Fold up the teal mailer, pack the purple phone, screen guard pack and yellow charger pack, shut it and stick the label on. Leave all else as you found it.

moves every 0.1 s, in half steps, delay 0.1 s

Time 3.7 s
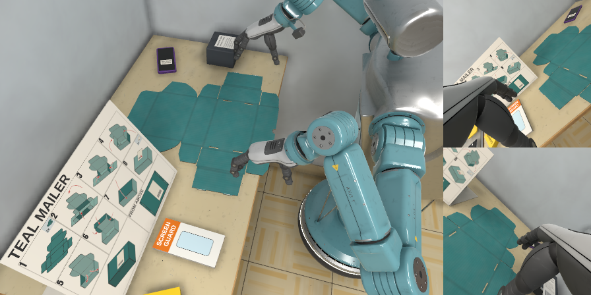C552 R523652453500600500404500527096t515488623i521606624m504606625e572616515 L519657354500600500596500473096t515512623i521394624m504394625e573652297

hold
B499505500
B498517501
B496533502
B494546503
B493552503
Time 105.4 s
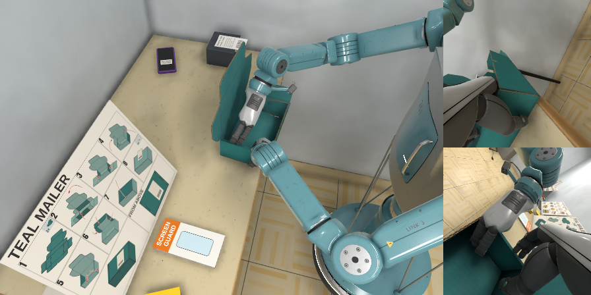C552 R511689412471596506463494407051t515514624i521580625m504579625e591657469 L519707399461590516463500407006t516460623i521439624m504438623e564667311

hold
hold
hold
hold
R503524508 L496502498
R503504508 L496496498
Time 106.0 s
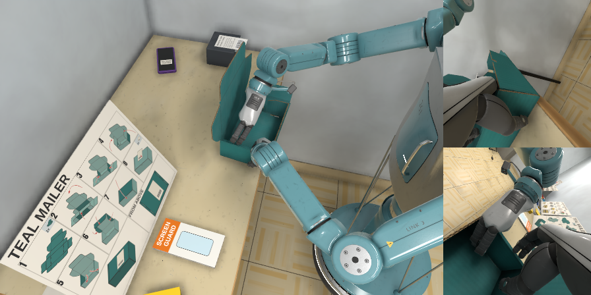C552 R511689413471596506463494407051t515514624i521580625m504579625e591657469 L519707399461590516463501407006t516460623i521439624m504438624e565667311

R504484506i503497501 Lt502495499i500501500
R504470502
R502472501i498498499
Ri497500499
Ri497501499 L499500502i500503499
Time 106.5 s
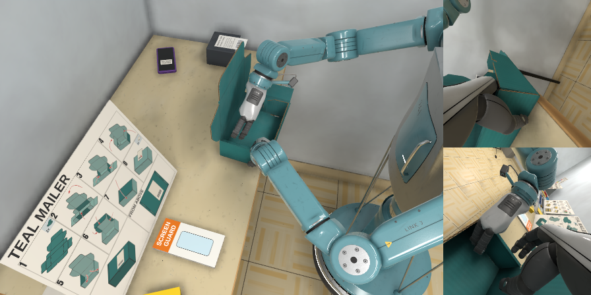C552 R512684414474596510463500407050t515514624i524578626m504579625e589654469 L519706399461591516463500407006t517459624i521437625m504437624e564667311

hold
Ri499501500
Lt500496498
R497504496
R492510489500498500500
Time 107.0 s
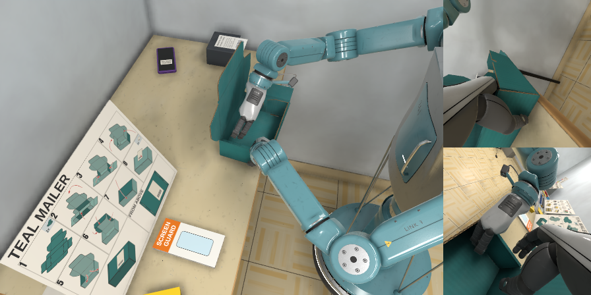C552 R512684414474596510463500407050t515514624i521579626m504579625e589653469 L519706399461591516463500407006t517459623i521438624m504438624e564667311

R493516487 Li500502500
R496522494
R500522500
R501520503
R501518503 L500502500
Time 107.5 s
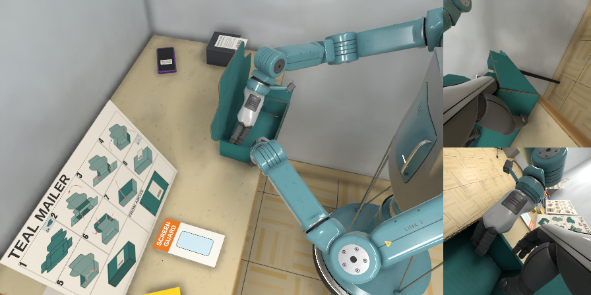C552 R511688412474596510464500407050t515514624i521579626m504579625e589655467 L519706399461591516463500407006t517459623i522438625m504438624e564667311

R502520505 L500502500
R500526509 L500504500
R502532510 L500506500
R502534510i501501500 L500508500
hold
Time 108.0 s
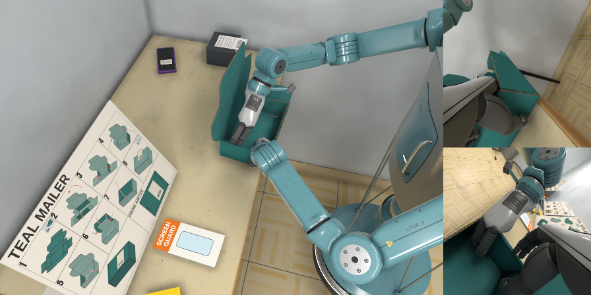C552 R511689412472596507464497407050t515514624i520579625m504579625e590656467 L519707399461590516463500407006t516459623i522438625m504438624e564667311

Ri502500501 L498508499t501495499
hold
L498508499
Ri503500501
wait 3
Ri502499501
hold
hold
R501498507i503499502 L499508502t501497500i500501500m500501500
R503466513504500496500 L500506504t500501500i500501500m500501500
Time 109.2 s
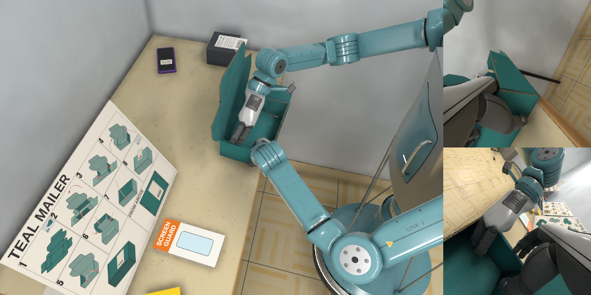C552 R511689412472596506464496407051t515514624i521580625m504579625e590656468 L519707399461590516463500407006t516459624i521438625m504438624e564667311

R514446530483504498500i502498501 L500502504i500499500m500499500
R530444555459508502500i499500499 L503496504t500501499i500497500m500497500
R544458569445510502500i498500499 L503484504t500501499i500496500m500496500
R549466567443512503500 L502468501t500502500i500496500m500496500
R555474563443514503500 L504452497t499514501i500491501m500491501
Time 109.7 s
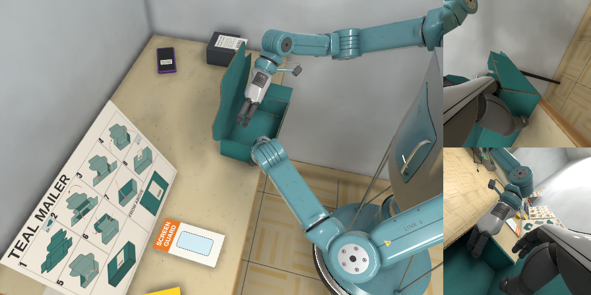C552 R517678421472595486460475412050t515514624i522579626m504579625e598660479 L519705400461591516462500407010t516462624i521436624m504436624e564667311

R563482563442516500500e605552550 L506442496t499520501i500486501m500486501
R571492560443518498500 L505436498t499521500i500485500m500485501
R575500555445522499500 L506436505i500491500m500491501
R581514552449524499500 L509440545492502503500t500507500i500497500m500497501
R587526550451524500500 L514456588485504504500i500501500m500501500
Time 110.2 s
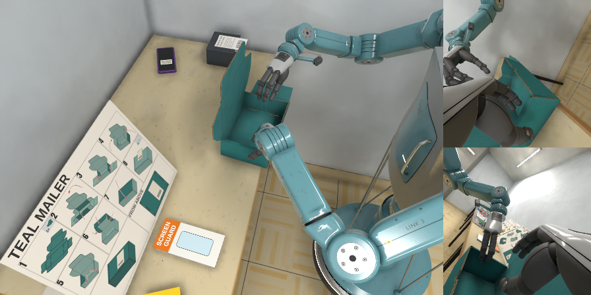C552 R534673435466577446448436443050t515514624i522579626m504579625e627674490 L521690400461591516463500407048t515483624i522420625m504419625e561662310

R592540548455526500500 L514504601487502494500
R594552545462528501500 L509556585496498482500
R591566541469528504500 L488594552504496473500
R587578541477528506500 L470606525509494473500
R579590544487526509500 L474582507506496483500
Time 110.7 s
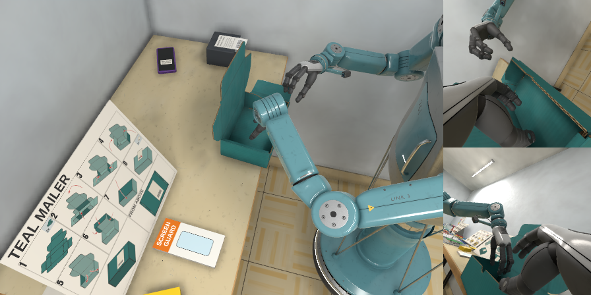C552 R557683447449553432441421483050t515514624i522579626m504579625e664685481 L523695420470595510462498408050t515486625i521421625m504420625e557660332

R568596547494526513500 L489546499
R552602548502524514500 L499528497
R537606552510522516500 L499522497
R518606558518520518500 L498518499
R502602564524520519500e448516492
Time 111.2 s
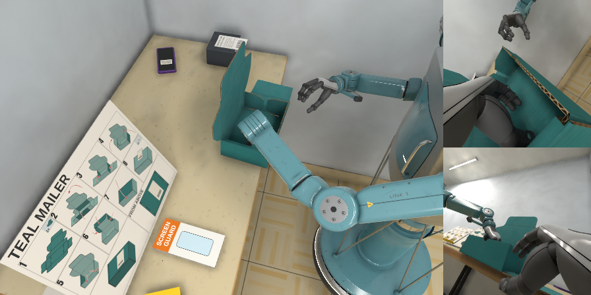C552 R572708460429543444449414498050t515514624i522579626m504579625e676691458 L520707421477596512463503407051t515486624i521421625m504420625e559663336

R487598567530518520500e429514516
R477586564531516518500 Lt500498500
R481552542520510510500
R492520516508504502500 Li499499501
hold
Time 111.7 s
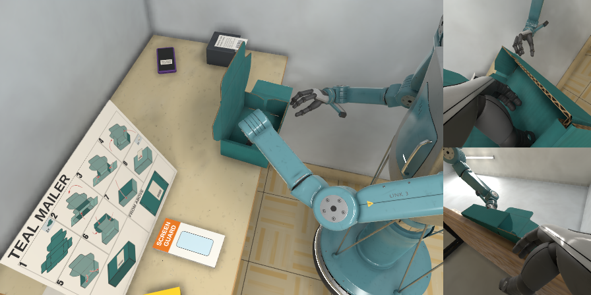C552 R569729476416540464463408485050t515514624i522579626m504579625e659694461 L520707421477597512464503407051t515487624i522421625m504420625e559663336

Lt500497500
L497516496501498498500t501497500
Li500498500
Lt501497500
R497502501
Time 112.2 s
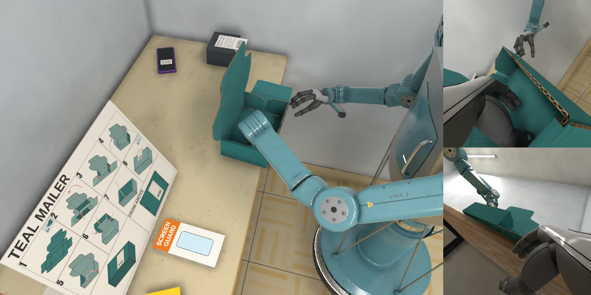C552 R569730476416541465462409484050t515514624i522579626m504579625e659694461 L520707421477597512464503407051t514486624i521421626m504420625e560663336

hold
Lt502497501
hold
hold
R477498511 Li501500500
R460488522 Li500501500
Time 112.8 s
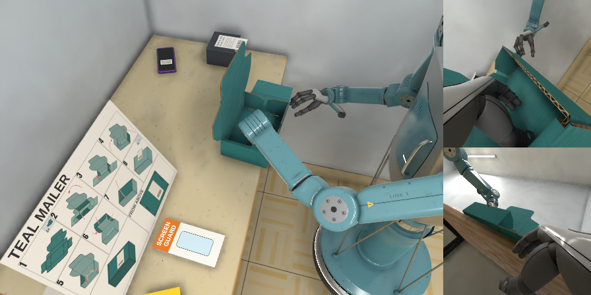C552 R569730476416541465462409484050t515514624i522579626m504579625e659694461 L520707421477597512464503407051t515486625i521420626m504420625e559663336

R469452522 Lt502497500
R491418513
R498402504500498500500e552494504
R494404495501492498500e543490517
R488404483506482487500e538480544
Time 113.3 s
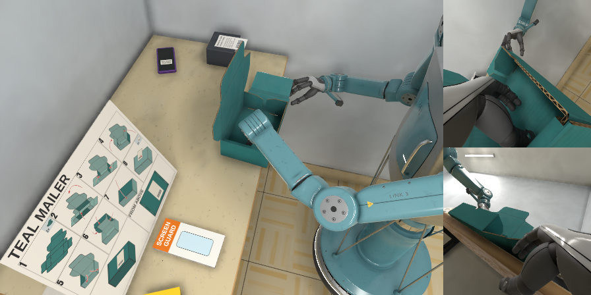C552 R564715480416541464462409484050t515514624i522579626m504579625e662693463 L520707421476596512464503407050t515485625i521420626m504420625e559663336

R481404475512474477500m500501501
R462418474513464479500
R443440480508458488500 Li501501499
R440460486502456496500
R448476483497458501500i499502499 Lt503497499
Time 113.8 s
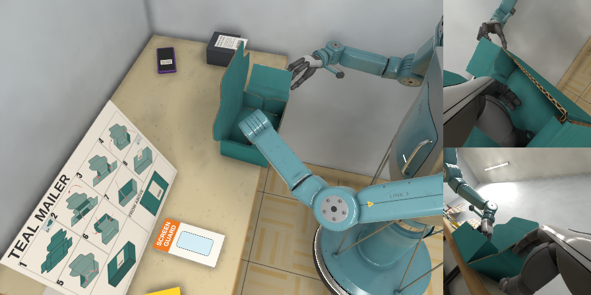C552 R556694474434555449457417465050t515514624i522578626m504580626e661686481 L520707421476596512464503407050t514486625i521421625m504420625e560663336

R453482481496460503500m500499499
R454484475496462503500i499503499 Li500499501
R450484457500466500500i500503500 Lt503498500
R446486437507474495500 Li499499501
R453492432519482489500i500502501
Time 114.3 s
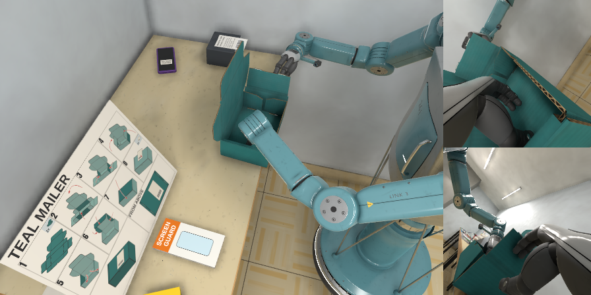C552 R545688466456553428473415454050t515514624i521579625m504579625e633680487 L520707421477596512464503407050t515486624i522422625m504420625e560663336

R466502438530490486500i500502501 Lt504498501
R479506456538494483500
R487508473541494480500e482470527
R490510484541494480500 Li500498500
R492514489540494482500i501501500
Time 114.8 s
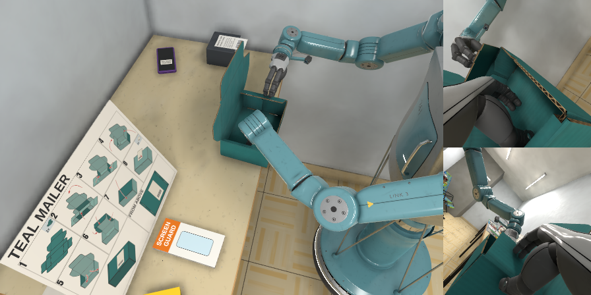C552 R537688453473576441468435431050t515514624i521580626m504579625e624674489 L520707421477596512464503407050t515485624i521421626m504420625e559663336

R493518492537494485500
R494520495534494486500i500499500m500500501
R495522497530496488500
R496522498528498489500 Li501500500
R498524499525500490500i500499500
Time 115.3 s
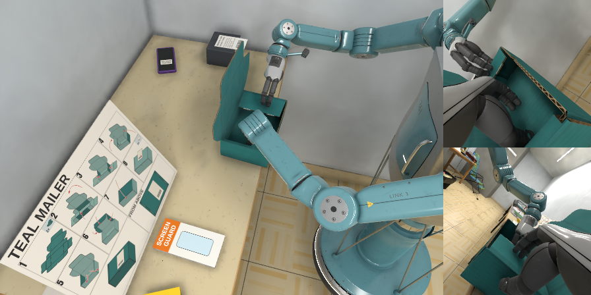C552 R536693452487594468466465413051t515514624i521580626m504580625e617667492 L519707421476596512464503407050t515485624i521420625m504420625e559663336

R499526502522500491500 Lt504499500
R502530501522500491500
R503534499523500494500
R506532501527502513500
R510528503531504536500
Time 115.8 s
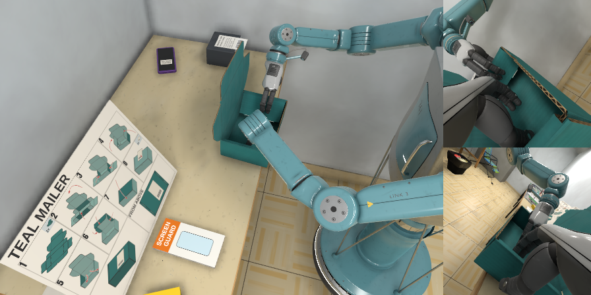C552 R537700453494599489464487408051t515514624i521580626m504580626e614665491 L519707421476596512464503407050t515485624i521420625m504420625e559663336

R513528504534504548500
R514526503532502547500m501499500 Li500501500
R509516500521500530500i500498500 Lt504499501
hold
hold
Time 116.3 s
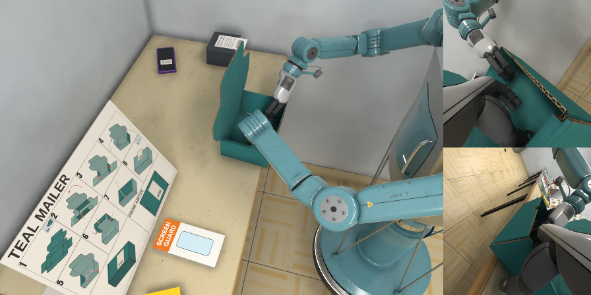C552 R539706454461591515463500407051t515514624i521581626m505579626e629670496 L519707421476596512464503407050t515486624i521420625m504420625e559663336

R498502504500500500500
Ri500497499m499500499
Rm499500500
Rt501504500i500501500m499496500
Rt502520500m500492500
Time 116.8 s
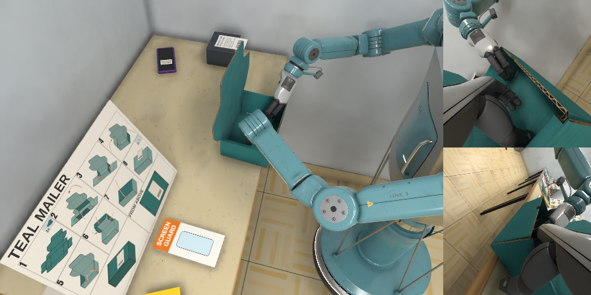C552 R539706454461591515464500407050t515514624i521580625m504579625e629670496 L519707421476596512464503407050t515485625i521421625m504420625e559663336

Ri500488500m500491500
Ri500486500m501486499
Ri500487500m501485498
Ri500487498 Lt505500500
R500502504t500502500i500487497
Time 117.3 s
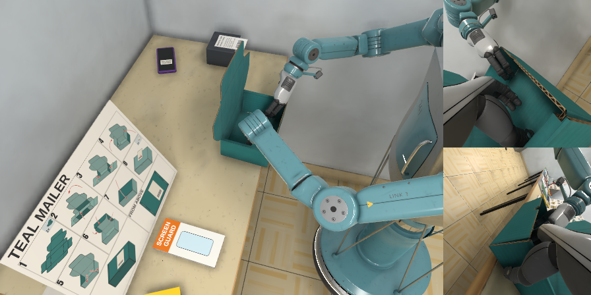C552 R539706454460591515464500407024t517532625i521573626m504571626e629670496 L519707421476596512464503407048t515484625i521421625m504420625e559663336

Rt500505499 Lt504503500
Rt500509497i499490496
Rt500513496i499492497 Lt504505500
Rt500515495i498494497
Rt500518494i499496498 Lt504506500
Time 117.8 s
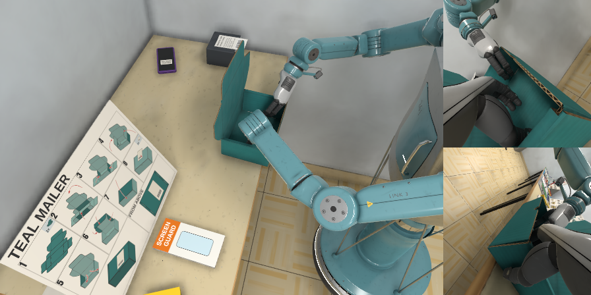C552 R539706454460591515464500407022t517531625i521569625m505568626e629670496 L520707421477596512464503407047t516483624i521421625m504420625e559663336

Li500499500
Rt499502500i501501501m500497499 Lt504506501
Rt500516495i501491499m500491497 Lt503506501
Rt502529487i500481495m500485494 Lt503507501
Rt504537481i499475492m500483493
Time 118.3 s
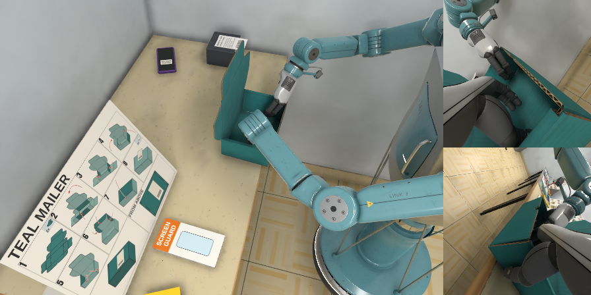C552 R539706454460591515464500407022t516533624i521571625m504570626e629670496 L520707422477596513464503407048t515484624i521421625m504420625e560663336

Ri499477492 Lt503507501
Rm500486495 Lt503507501
Rt503526486i500486495m500489497 Lt504504501
Ri500485495 Lt503503501
Rt503527485i500484494m501488495 Lt501495500i500503500m500501500
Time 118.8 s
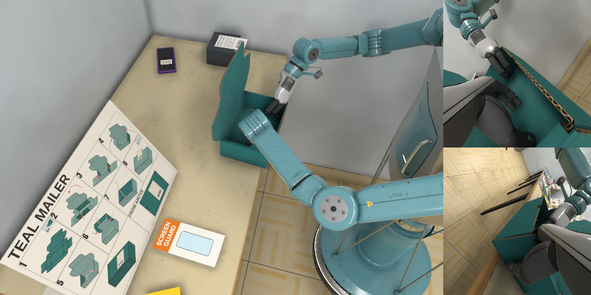C552 R539706454461591515464500407003t517543622i521561623m504561624e629670496 L520707422476596512464503407053t515489625i521421625m504420625e559663336

Rt502528486m501489496 Lt501490499i500505500m500502500
Rt501521490i499489496m501491497 L498498495t501489499i500506500m500503500
Rt500515494i499493498m500494498 L499472497t501489499
Rt500511496i499495499m500495498 L507430513498502508500t500503500i500498500m500499500
Rt499508497i500497499 L518398531493504519500i500495500
Rt499506498i500497499 L524402541490504520500
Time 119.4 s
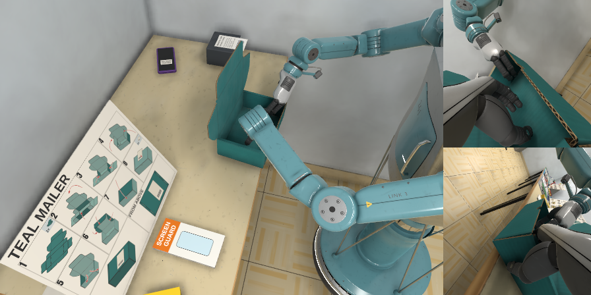C552 R538706454461591515464500407004t517542622i520562624m504562625e629670496 L520700422475596512464502407040t515479624i521426625m504423625e558661336

Rt499505498i500498499m500496498 L515446528495502511500
Rt499504499m500496499 L505486507
hold
Rt499504499i500498500 L500500500500500500500
Ri500499500
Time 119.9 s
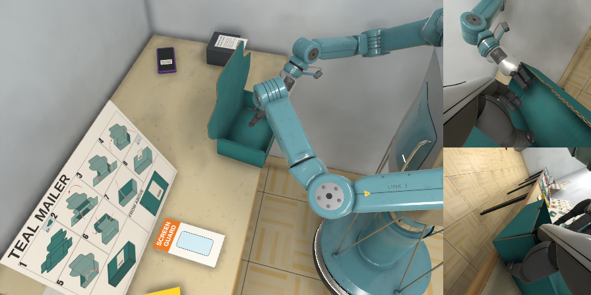C552 R539706454461591515464500407006t517541623i520562624m504562625e629670496 L523687427466594508462494408049t515485624i521421625m504421625e555656339

hold
hold
L500500500
Rt499504499 L506484510498500504500
L519458530496502509500
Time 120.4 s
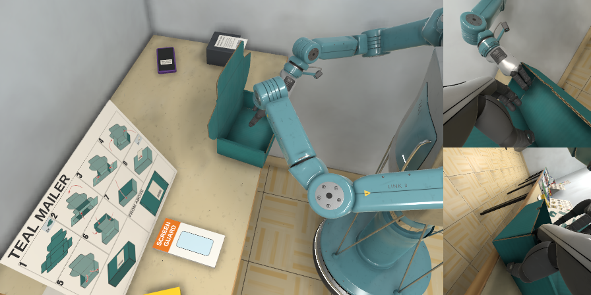C552 R539706454461591515464500407006t516541623i520563624m504562625e629670496 L523687427466594508462494408049t515485624i521421625m504421625e555655339

L532438556494504513500
R499500502i500498500 L543432580493502514500
L545452594e505448583
L538486599500500496500e512446580
L506526568506498483500e505458547
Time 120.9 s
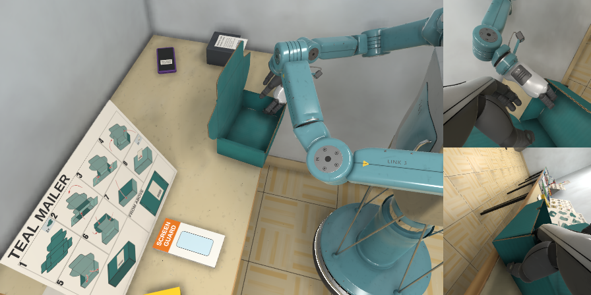C552 R539706454461591515464500407006t516541623i520562624m504562625e629670496 L532674446458591504462487409049t515486624i521421625m504421625e555646354

L462560513514494471500e494482499
L446562478513494473500e488500474
R499500497 L465534480509496487500e494504481
L489510495
hold
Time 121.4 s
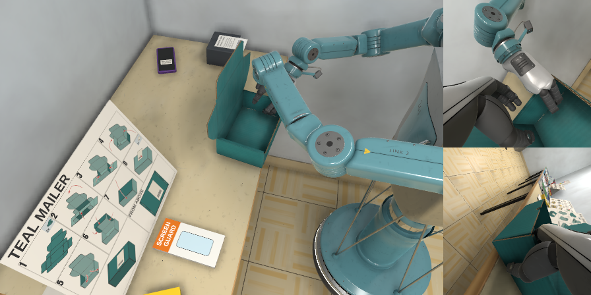C552 R538706454461591515464500407006t516541623i520562624m504561625e629670496 L527684449474596510463500407050t515486624i521421625m504421625e555640357

hold
hold
hold
R502498501
hold
hold
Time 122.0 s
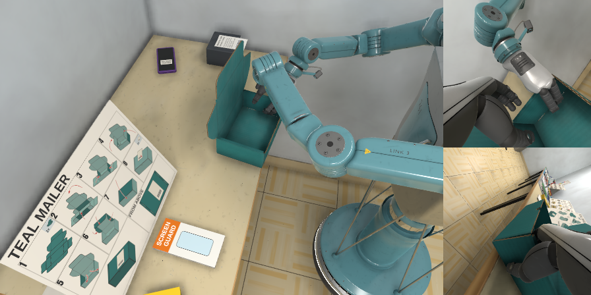C552 R539706454461591515464500407006t516541623i520562624m504561625e629670496 L526684449474596510464500407050t515486624i521421625m504421625e555641357

hold
L495508502501504498500
L488516505501508498500
L493520505e504494515
L497522501e498496504
L499518497e496498500
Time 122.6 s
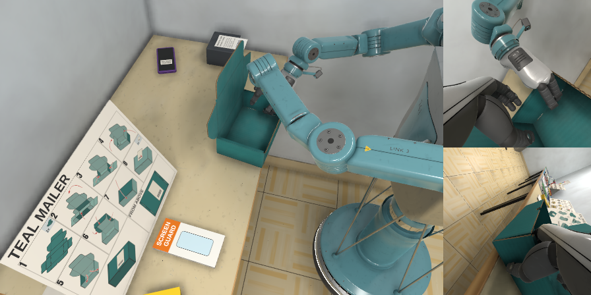C552 R539706454461591515464500407006t516541623i520562624m504561625e629670496 L525687450475596511460501408050t515486624i521421625m504421625e556640360

L499516497e498500499
R500500500 L497518496e499500497
R498502499i500497499 L496522494497500501500e499502497
R498504499 L496526491e500504500
R498506499 L495532493i501499501e502504501
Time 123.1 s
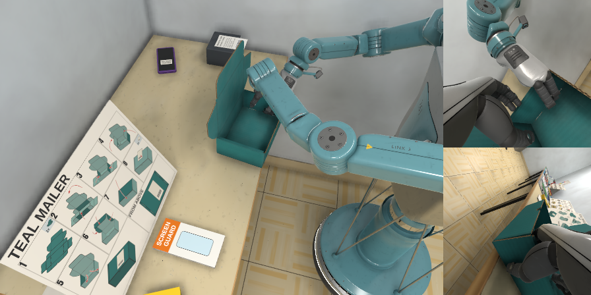C552 R539706454461591516463500407006t516541624i520562624m504561625e629670496 L525689450475596513460502408049t515486624i520421625m504421625e555639359

R500508500
hold
R497506501t501505498 Li502499501
hold
hold
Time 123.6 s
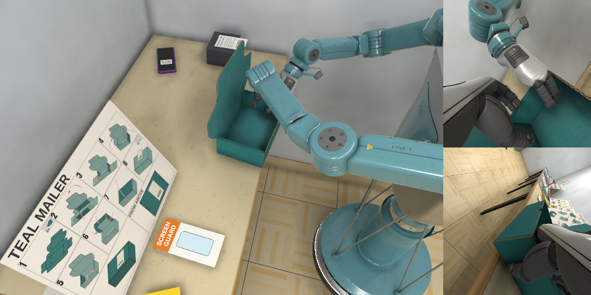C552 R539706454460590515463500407006t515540623i520562624m504561625e629670496 L525689449476596514460503408050t515486624i520421625m504421625e555639358

Rt501505499
Li503498501
hold
Li503498502
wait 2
Rt502506498
L496528494t500503500i502496501m500497500
L498514495t500508500i503489500m500491500e498490504
L497498496t500514500i503482499m500486500e495476502
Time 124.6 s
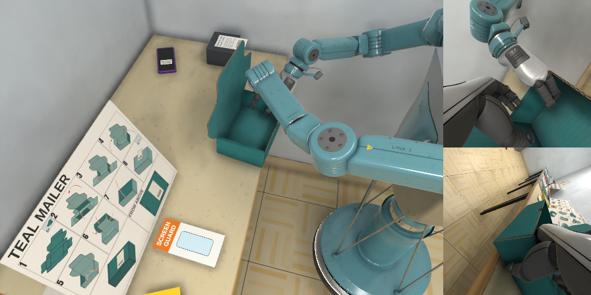C552 R539706454460590515463500407006t516540624i520561624m504561625e629670496 L525689449476596514460503408052t515487624i521420626m504420625e554639358

Rm500497500 L498480499t501513500i503480498m500488500e495472502
R500504500m500498500 L504464497497500501500i502483498
L515458474507500504500i498498500
L528460449516498504500t500501500i497505501
L537462436521496504500i497507501
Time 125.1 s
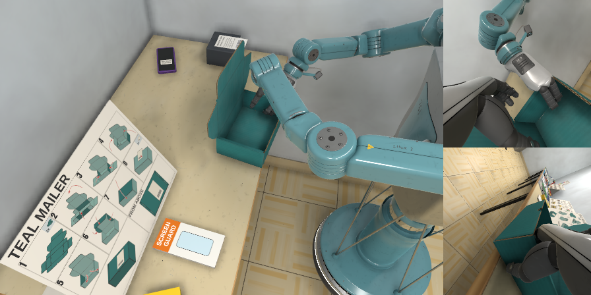C552 R539706454460591515464500407006t516540624i520561624m504561626e629671496 L527682445473595515460504408083t515501624i523400625m504406625e551634353

L551470425524496505500i499504500e486518372
L564482411526498506500e500528361
L573508402526498511500
L580536403521498515500
L572570422513502522500
